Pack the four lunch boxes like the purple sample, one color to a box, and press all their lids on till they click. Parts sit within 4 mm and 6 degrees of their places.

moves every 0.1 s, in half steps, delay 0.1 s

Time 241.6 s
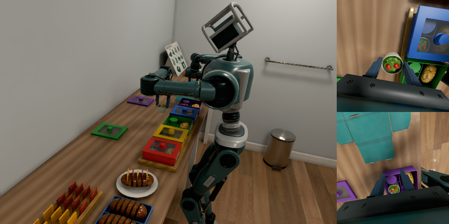C525 R552652679500600500596500472040e624600698 L502657598500600500589500454056e483599527

L547484400498562500500
L540494417498554498500
L531500439498540498500
L520504460500526498500
L511506478500514500500
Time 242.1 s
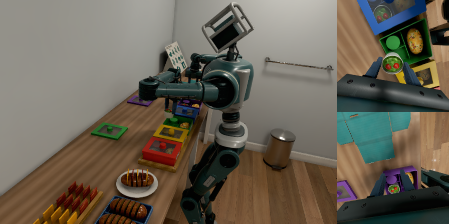C525 R552652679500600500596500472040e624600698 L512654576500600500557500418056e483597507

L503504491500506500500
hold
hold
hold
hold
L507504491500502500500
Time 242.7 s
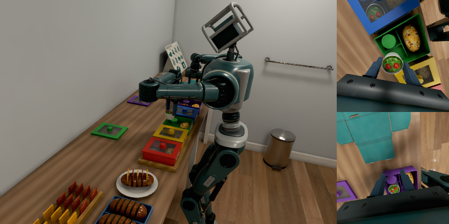C525 R552652679500600500596500472040e624600698 L513654574500600500553500415056e484597504

L511512480
L511518480500502500500
L508524487
L503534493
L500544498
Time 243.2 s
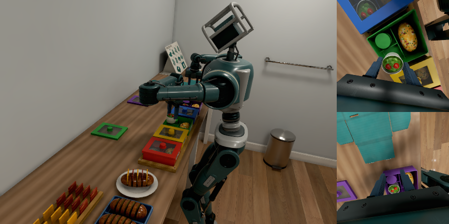C525 R552652679500600500596500472040e624600698 L515659570500600500552500414056e484600502

L500548500
L500546500
L500538500
L500528500
L500518500
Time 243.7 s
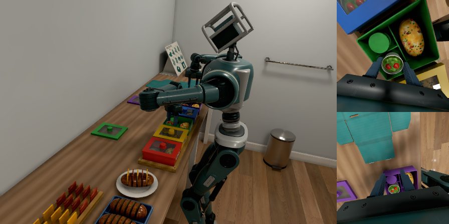C525 R552652679500600500596500472040e624600698 L515670570500600500552500414056e485607501

L500510500
hold
hold
L500500500500500500510
L500500500500500500504
hold
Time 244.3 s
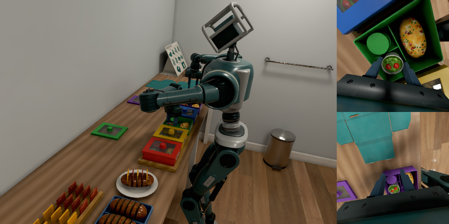C525 R552652679500600500596500472040e624600698 L515672570500600500552500414059e485608502

hold
L500498500
L500490500
L500478500
L500466500
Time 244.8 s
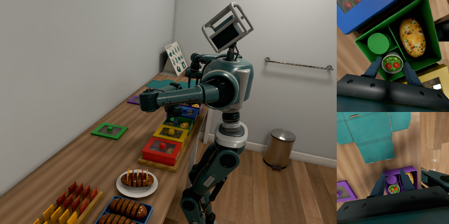C525 R552652679500600500596500472040e624600698 L515671570500600500552500414060e485608502

L494460499
L463460496500492500500
L428464491500480500500
L395476486500470500500
L374490483500466500500e512484460
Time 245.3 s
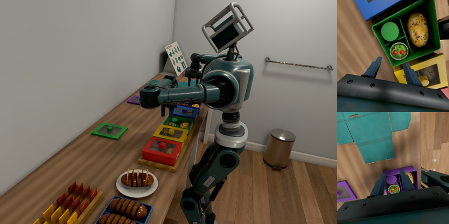C525 R552652679500600500596500472040e624600698 L505661569500600500560500420060e486602497

L364498482500464500500
L364504482500464500500
L364512482500464500500
L364516484500464502500
L366522484500464502500
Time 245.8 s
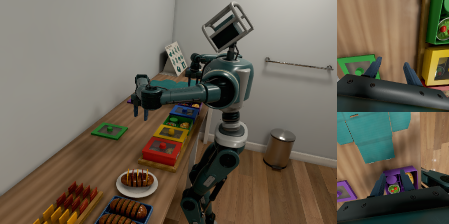C525 R552652679500600500596500472040e624599698 L472661565501600500581499442060e487600491

L370526485500464500500
L385530487500468500500
L405532490498474502500
L436526494498482502500
L463518498500490502500
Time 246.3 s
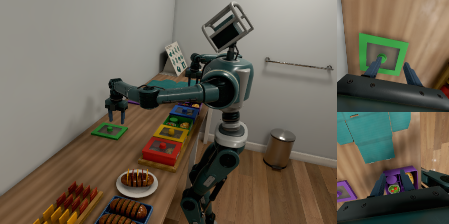C525 R552652679500600500596500472040e624599698 L438669560501600500596499471060e485604501

L482510501500494502500
hold
hold
hold
hold
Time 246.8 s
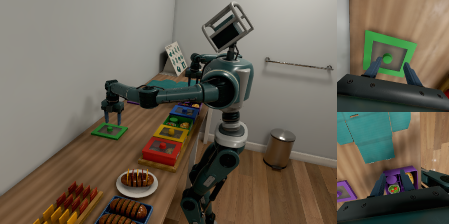C525 R552652679500600500596500472040e624599698 L434670560500600500597500474060e484605505

L488506498500500500482
L477512497
L478520499
L484524498
L492528499
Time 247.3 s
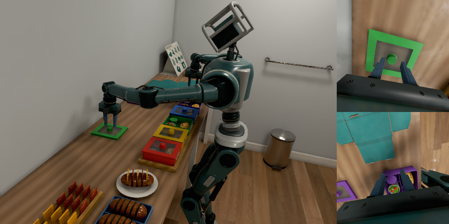C525 R552652679500600500596500472040e624599698 L430673560500600500597500474042e484606508

L498530500
L500522500
L500512500
L500506500
hold
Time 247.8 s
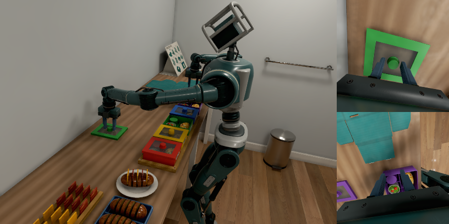C525 R552652679500600500596500472040e624599698 L430679560500600500597500474042e484609510

hold
hold
L500500500500500500468
hold
hold
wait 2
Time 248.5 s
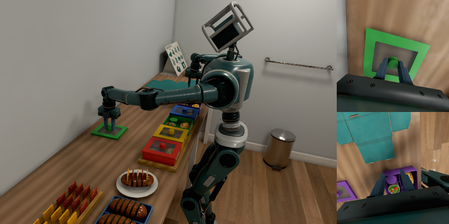C525 R552652679500600500596500472040e624599698 L429679560500600500597500474028e484609510

hold
L504492501
L510476502
L533458505
L566444510
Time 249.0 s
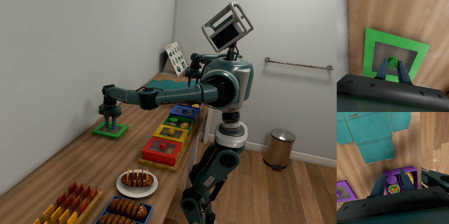C525 R552652679500600500596500472040e624599698 L431676560500600500597500474026e484608509

L597442514
L614444515e508468448
L622450518
L624458518
L626464519
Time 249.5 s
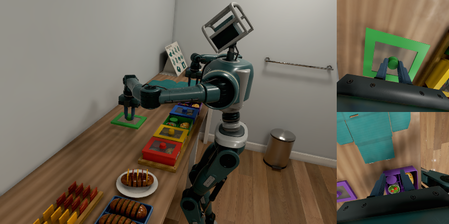C525 R552652679500600500596500472040e624600698 L459662564499600500597501474026e486601495

L629468521
L629476521
L628486519500500500500
L620496518e491496524
L604506517e489496534
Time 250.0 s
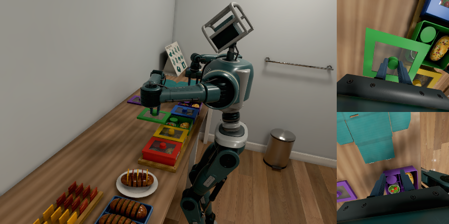C525 R552652679500600500596500472040e624600698 L490655569499600500597501474026e487598493

Re502500500 L577514515e491504532
L550514509
L525508504
L510506500
L502502502
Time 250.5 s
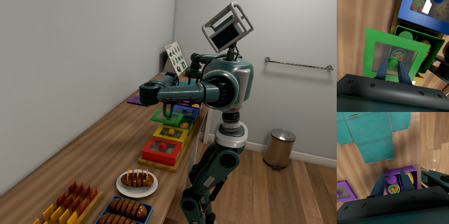C525 R552652679500600500596500472040e624600698 L509658571500600500597500474026e485599500

hold
hold
hold
L521502503
L542504508
L552506510500502500500
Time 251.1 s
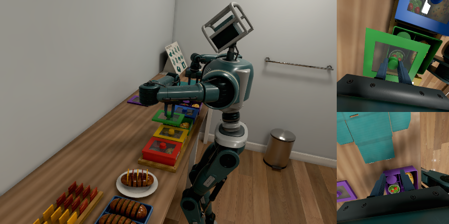C525 R552652679500600500596500472040e624600698 L512658572500600500597500474026e484600501

L552508508
L548510507
L539512506500502500500
L525512504
L514512502
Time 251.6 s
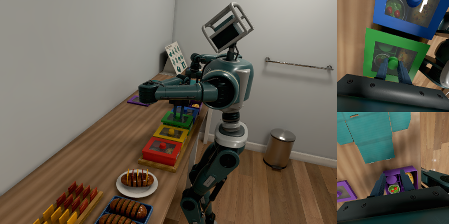C525 R552652679500600500596500472040e624600698 L524661574500600500596500473026e483602510

L506514501
L502516500
L500512500
L498510500
L500508502
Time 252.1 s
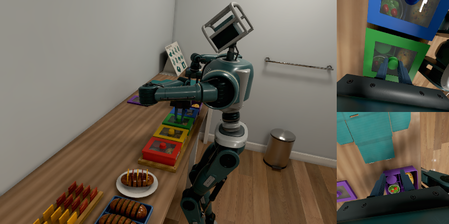C525 R552652679500600500596500472040e624600698 L525664574500600500596500473026e483605512

L500508502
L500512502
L500516500
L500518500
L500522500500500500500
L500526502
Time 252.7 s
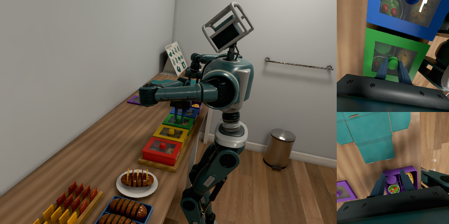C525 R553652679500600500596500472040e624600698 L525665574500600500596500473026e483605512

L500526502
L500528502
L500526502
L500516502
L500506502
L500504502
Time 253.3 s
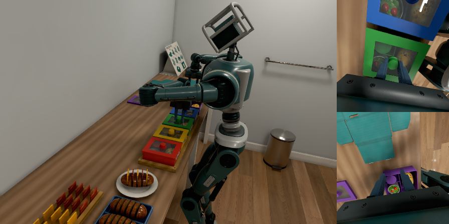C525 R553652679500600500596500472040e624600698 L525665574500600500596500473026e483605512

hold
hold
hold
L500500500
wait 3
L500500500500500500514
hold
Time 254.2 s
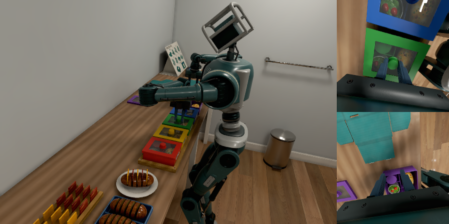C525 R552652679500600500596500472040e624600698 L525665574500600500596500473026e483605512

hold
hold
hold
L500484502
L500464502
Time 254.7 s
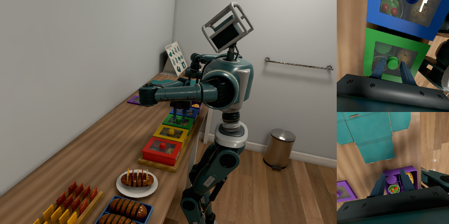C525 R552652679500600500596500472040e624600698 L525665574500600500596500473040e483605512

L500438500
L500416500
L500408500
L502414500
L502434500
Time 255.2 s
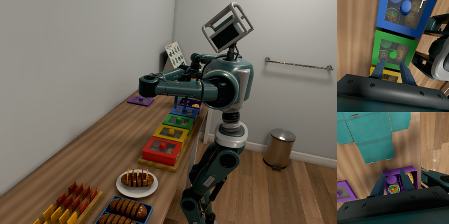C525 R552652679500600500596500472040e624600698 L525645574499600500596501473040e483595512

L500458500
L500480500
hold
hold
hold
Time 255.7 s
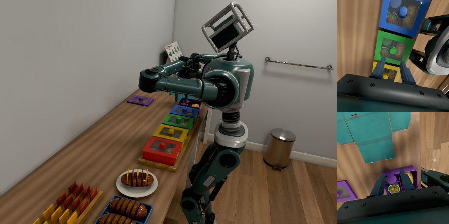C525 R552652679500600500596500472040e624600698 L525637574500600500596500473040e483589512

hold
L500500500
hold
hold
hold
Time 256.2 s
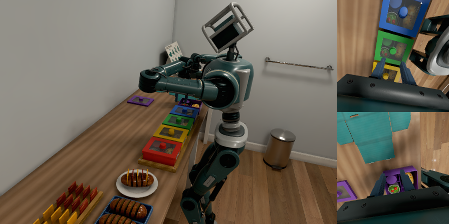C525 R552652679500600500596500472040e624600698 L525637574500600500596500473040e483589512

hold
hold
hold
hold
hold
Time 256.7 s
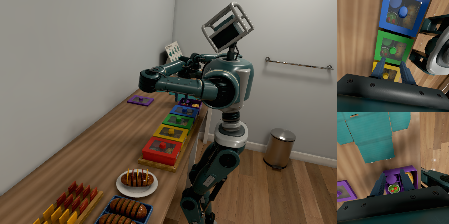C525 R552652679500600500596500472040e624600698 L525637574500600500596500473040e483589512

done
